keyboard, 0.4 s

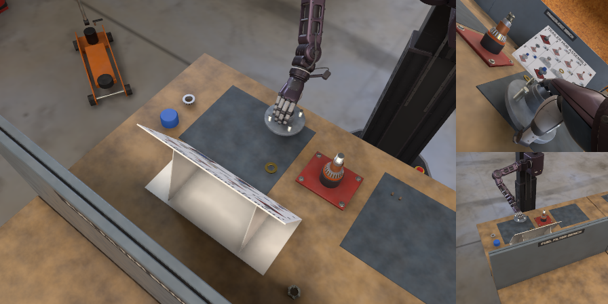R 200 940 760, -15 95 -29, -42 -32 -85, 81, tips 13 -3 104, 19 98 97, 2 96 101, -11 92 100, -23 92 83. Base. Camera 974, 0 84 55, 100 0 0

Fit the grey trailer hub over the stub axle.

> r5 s1 x7
